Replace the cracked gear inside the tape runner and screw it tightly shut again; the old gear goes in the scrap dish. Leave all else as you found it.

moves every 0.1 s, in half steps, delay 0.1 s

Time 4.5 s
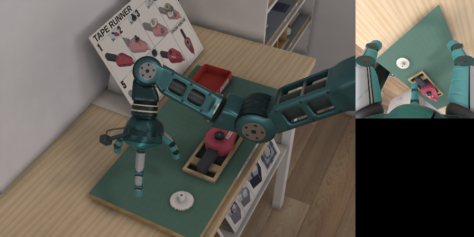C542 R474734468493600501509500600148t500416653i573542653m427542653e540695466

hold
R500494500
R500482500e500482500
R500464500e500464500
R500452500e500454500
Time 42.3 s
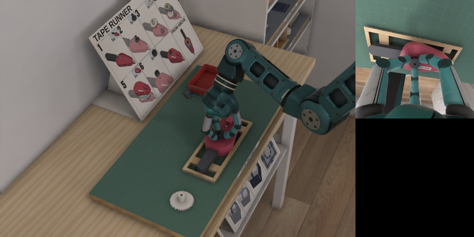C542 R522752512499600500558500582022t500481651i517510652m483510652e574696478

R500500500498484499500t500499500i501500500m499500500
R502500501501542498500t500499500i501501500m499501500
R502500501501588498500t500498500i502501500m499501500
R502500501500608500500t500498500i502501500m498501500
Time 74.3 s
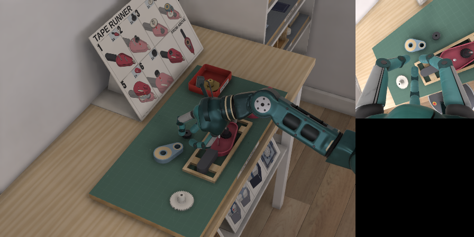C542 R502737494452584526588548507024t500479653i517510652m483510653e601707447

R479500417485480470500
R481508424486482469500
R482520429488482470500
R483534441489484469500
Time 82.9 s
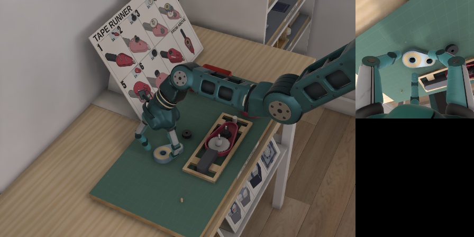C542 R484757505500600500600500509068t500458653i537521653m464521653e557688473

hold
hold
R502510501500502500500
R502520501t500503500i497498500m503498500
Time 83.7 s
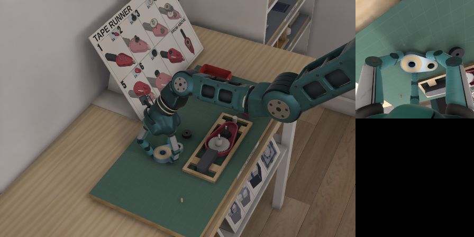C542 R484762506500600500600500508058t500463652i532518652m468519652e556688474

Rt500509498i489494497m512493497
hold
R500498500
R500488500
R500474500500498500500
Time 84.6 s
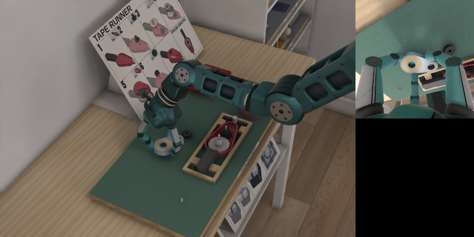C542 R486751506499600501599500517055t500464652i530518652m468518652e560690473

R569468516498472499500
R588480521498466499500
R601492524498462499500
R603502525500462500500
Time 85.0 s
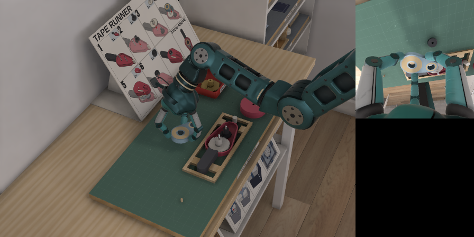C542 R501745510499600500592501539055t500464652i530518652m468518652e570695474

R592510522501466498500
R576514517500472497500
R550518511498480499500
R526520505498488499500
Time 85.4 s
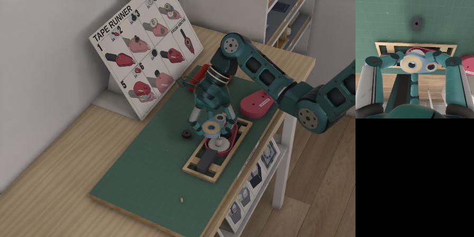C542 R518746514499600501582500558055t500464652i530517652m468518652e577698475

R509512502
hold
hold
hold
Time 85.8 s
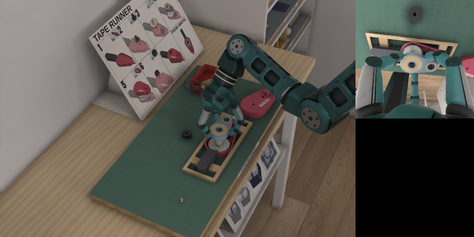C542 R522749514499600500579500562055t500464652i530517652m468518652e578698475

R500510500500498497500
R502520501m510492497
R500526500500498500500i491495498m510492497
R500526500500498500500m510492497
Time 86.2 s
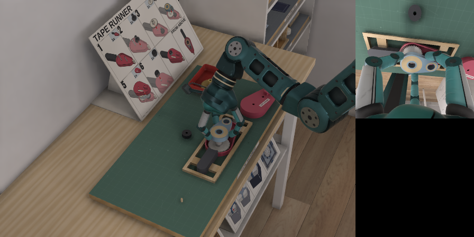C542 R522753514501600500578500563055t500464652i530517652m468518652e578698475

R500522500m510492497
R500518500m510492497
R501518498m510492497
R501518498m510492497
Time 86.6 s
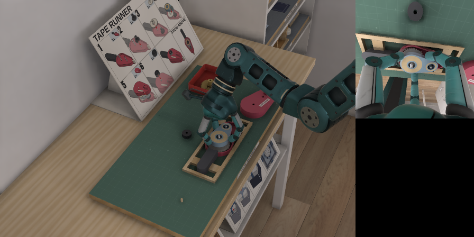C542 R522757514501600500577500563055t500464652i530517652m468518652e577698475

R500510500m510492497
Ri491496497m510492497
Ri491496497m510492497
Ri491496497m510492497
Rt500506499i493497499m508494498
Rt500502500i498499500m503498500
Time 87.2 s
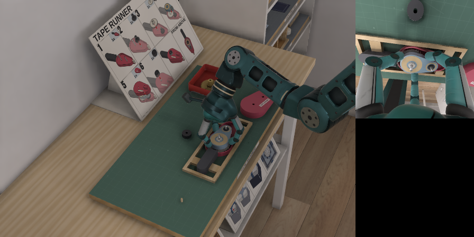C542 R522758514501600500577500563055t500464652i531518652m468519652e578698475

Rt500499500i501500500m499500500
R500502500t500499500
R500500500500498500500t500498500i501501500m499501500
R500490500t500497500i502501500m498501500
R500478500t500498500
R500464500t500493500i507504500m494504500
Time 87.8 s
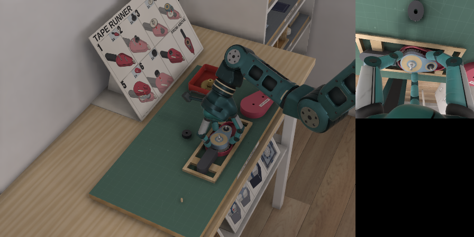C542 R522757514501600500577500564061t500461652i532519652m466520652e577698475

R502454501500502500500t500488500i512507500m489506500
R508454509500504500500t500484500i515509500m486508500
R517464521500506500500t500488500
R529472541500510500500
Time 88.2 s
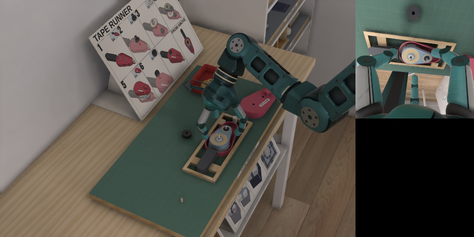C542 R523748516500600500578500562089t500447652i545526653m454527653e578698476

R542480559498512499500
R553488572498512499500
R556494580500514500500
R559500583500516500500
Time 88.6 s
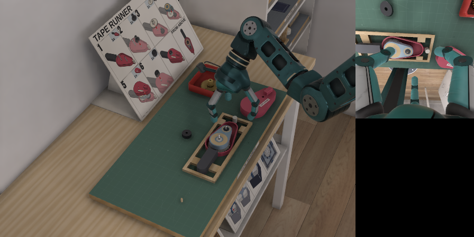C542 R532744529500600499583500555097t500443652i549528652m451528652e580696482

R561502581500516500500
R556508575503514500500
R551516568503512500500
R537526553501510498500
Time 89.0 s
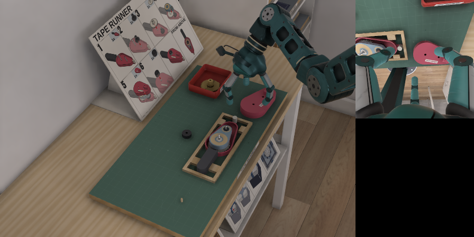C542 R546746548500600500589500545097t500443652i549528652m451528652e585690494

R525532535501508498500
R514530518500506500500
R505524507502504501500
hold
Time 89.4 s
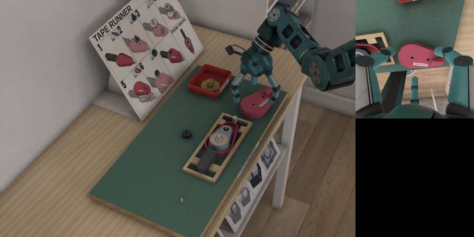C542 R550752553500600500591500540097t500443652i549528652m451528652e586687498

R501504498
R500500500
hold
hold
R497508500
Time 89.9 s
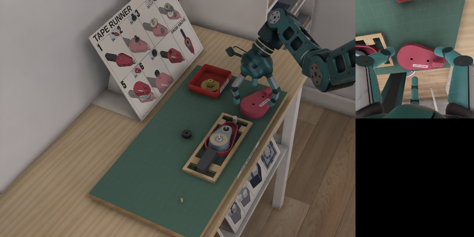C542 R550753553500600500592500540097t500443652i549528652m451528652e586688497

R497516500
R500526500
R500532500t500503500i497499500m503499500
R500528500t500509500i493496500m507496500
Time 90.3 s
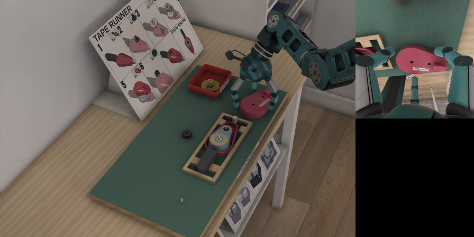C542 R550757553500600500592500540097t500443652i549528652m451528652e586687498

R500520500t500512500i489494500m510494500
R500510500t500501500i498499500m502499500
Rt500503500i495497500m506497500
Rt500506499i491495499m511494499
Rt500508499i489493498m512493498
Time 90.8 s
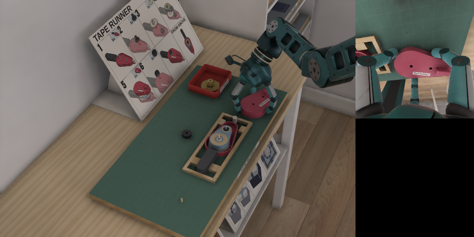C542 R550761553500600500591500540082t500451652i542524652m457525652e585686499

R500500500
R500490500
R500476500
R497456498500498500500
R495442493498496499500
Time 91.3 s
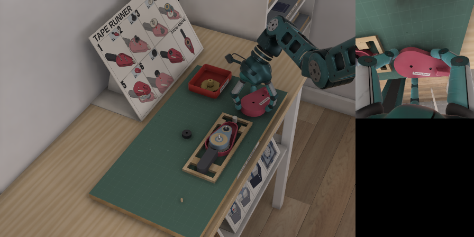C542 R550757553500600500591500540081t500451652i542524652m457525652e586687498

R488444483498492499500
R478454470500490500500
R461466449500488500500
R449476432500486500500
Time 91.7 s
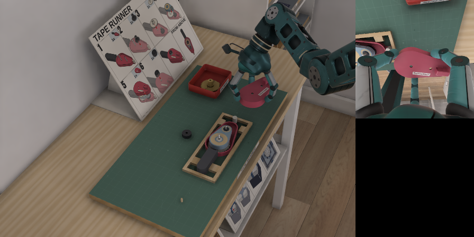C542 R546746548500600500589500546081t500451652i542524652m457525652e584690493

R441488420500484500500
R437496415498484499500
R436500413498482499500
R436504416499482502500
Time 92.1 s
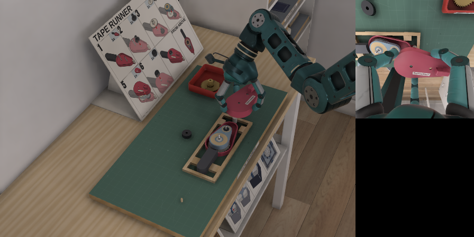C542 R535744533500600500584499555081t500451652i542524652m457525652e581694485

R446512427499486502500
R456516442499488502500
R473522463500492500500
R486528482500494500500
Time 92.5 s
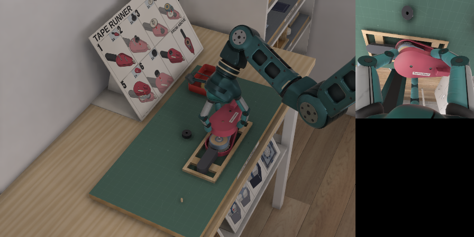C542 R522746516500600500576500565081t500451652i542524652m457525652e577697476

R497530495
R500526500
R500516500
hold
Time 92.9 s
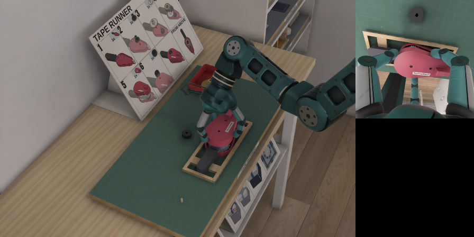C542 R521752515500600500575500566081t500451652i542524652m457525652e577697476

hold
hold
R502502501501502498500
R502504501502504497500
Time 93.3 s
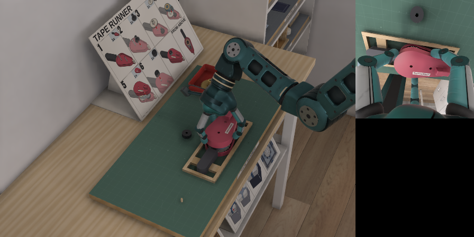C542 R521752515500600500575500566081t500451652i542524652m457525652e577697476

R500506500504504498500
R500506500504504498500
R500508500
R500510500
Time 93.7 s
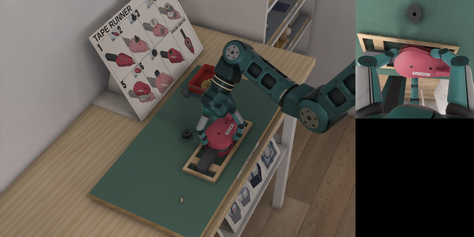C542 R521754515502600503577496564081t500451652i542524652m457525652e577698475

R502508501
hold
hold
hold
R500502500497500500500
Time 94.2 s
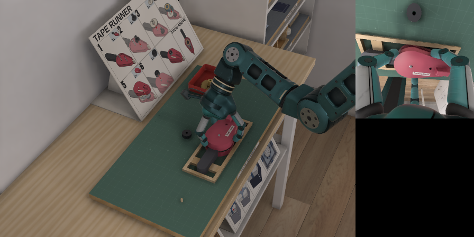C542 R522755515502600503577497564081t500451652i542524652m457525652e577698475

R500506500493500502500
R500510500
R500512500t500505499i493496499m508495499
R500508500t500502500i498499500m503498500
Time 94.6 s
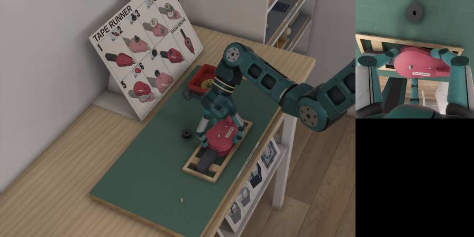C542 R521757515501600500577499564081t500451652i542524652m457525652e577697476

R500506500500498500500t500499500i501500500m499500500
Rt500498500i501501500
Rt500498500i501501500m499501500
R500500500t500498500i502501500m498501500
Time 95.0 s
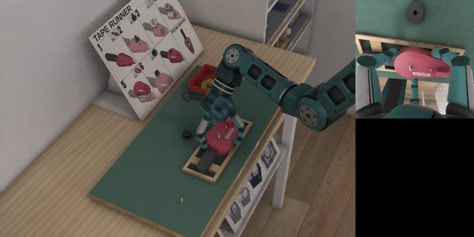C542 R521758515501600500577499564085t500449652i543525652m455526652e577697476

Rt500495500i505503500m495503500
Rt500494500i506504500m495503500
Rm497502500
hold
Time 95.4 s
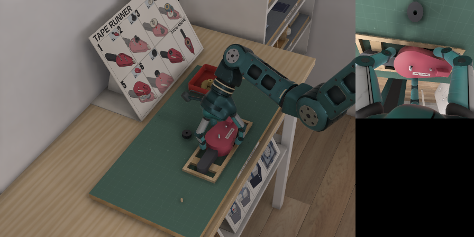C542 R521758515501600500577499564097t500444652i549528652m450529652e577697476

R500494500
R500482500
R500466500500502500500t500506500i495497500m505497500
R497454500500504500500t500512500i490494500m510494500
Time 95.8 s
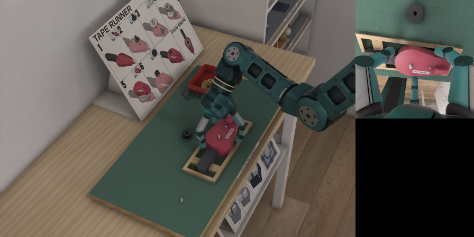C542 R521755515501600500577499564097t500443652i549528652m450529652e577697476

R488452506500506500500t500512500i489494500m511494500
R471458510500510500500t500512500i490494500m511494500
R452472518500514500500t500511500i490494500m510494500
R435486525499518502500t500512500i490494500m510494500
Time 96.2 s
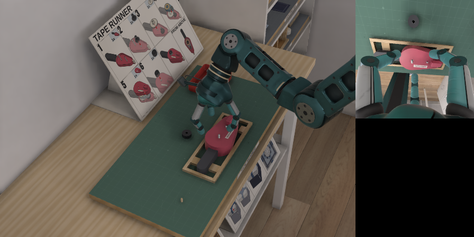C542 R516745517501600500581499558065t500461652i536521652m464521652e573695479

R428500527499518502500t500512500i490494500m510494500
R436516523500516500500t500501500i496498500m504498500
R452532518502514501500t500504499i495497499m505497499
R467548512503514502500t500502500i498499500m502499500
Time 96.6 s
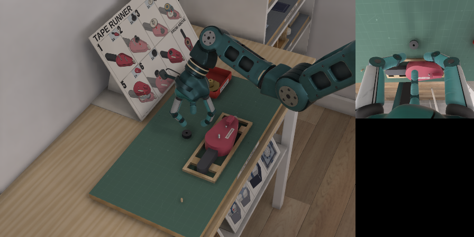C542 R502748522501600499588500548047t500469652i527516652m472516652e564687484

R481550508503514502500t500504500i496498500m504498500
R492540504502510501500t500500501i499500500m501499500
R496524502t500504499i494497498m506497498
Rt500501500i499500500m501500500
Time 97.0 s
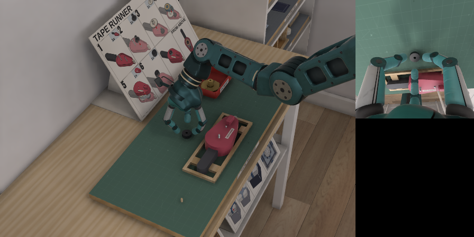C542 R499757523500600500591500541039t500472652i524514652m476514652e561685486

R500504500t500504499i496498499m504498499
R501502498500502500500t500500501i501500501m499500501
Rt500502500i498499500m502499500
Rt500499500i501501501m499501501
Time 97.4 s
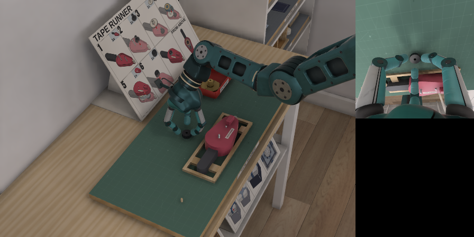C542 R499757523500600500591500541035t500474652i522513652m478513652e561685485

R500504500t500499500
R502514501
R500520500t500505500i496498500m504498500
R500522500t500511500i491495500m509495500
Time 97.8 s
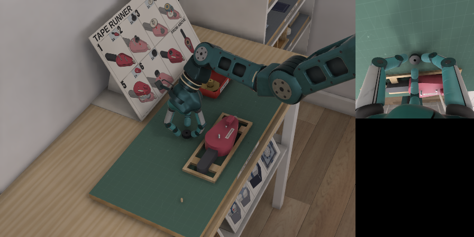C542 R499760523501600500591500540034t500475652i522513652m478513652e561685486

R500518500t500502499i497498499m503498499
Rt500505498i492495497m508495497
Rt500508496i489494494m512493494
Ri488493495
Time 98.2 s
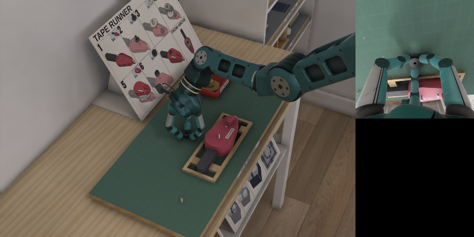C542 R499762523500600500591500541022t500481651i517510651m483510652e560684487

hold
R500494500
R500482500
R501462498499496502500
R507442495500490500500
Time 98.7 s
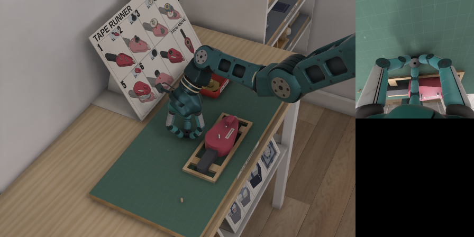C542 R499760523500600500591500541022t500481651i517510652m483510652e561685486

R517438491500488500500
R530446488500486500500
R547462479500484500500
R565478470498482499500
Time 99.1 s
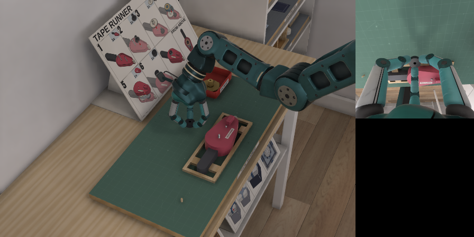C542 R504747521499600500587501550022t500481651i517510652m483510652e567691482

R574494464500482497500
R573508466500482497500
R557516473498486499500
R532520485498490499500
